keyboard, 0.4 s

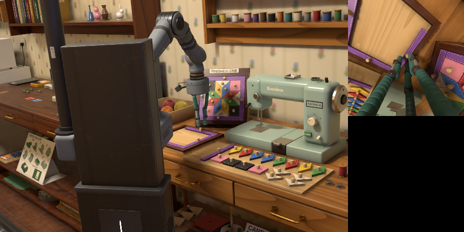R 73 557 1798, 1 100 1, -47 0 88, 22. Base. Camera 1376, -2 28 96, 100 8 0

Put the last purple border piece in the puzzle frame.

> d12 r7 s62 q12
